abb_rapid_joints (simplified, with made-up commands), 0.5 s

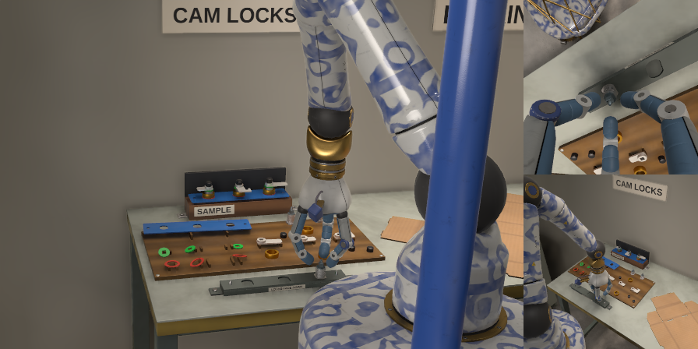R joints -28 33 -45 131 45 32 -62, 395 -63 42, 1 0 -100, 98 19 1, 27, tips 0 -22 146, 19 10 146, -19 10 147. Torso joints 531. Base. Camera -553 733 621, 77 -54 -33, -56 -83 3
MoveAbsJ [-28.4,32.8,-44.6,131.1,45.3,32.2,-62.4], v10, fine, tool0;
g_MoveTo 26.9;
Set_thumb [0.0,-21.6,146.2];
Set_index [18.8,10.4,146.5];
Set_middle [-18.6,10.3,146.7];
Set_torso [531.2];
Set_base [0.0,0.0,0.0];

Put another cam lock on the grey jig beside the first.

MoveAbsJ [-18.1,41.1,-45.6,109.5,40.2,46.5,-63.6], v300, fine, tool0;
g_MoveTo 28.8;
Set_thumb [0.0,-22.1,146.2];
Set_index [19.6,11.1,146.5];
Set_middle [-19.5,10.9,146.7];
Set_base [0.1,0.0,0.0];
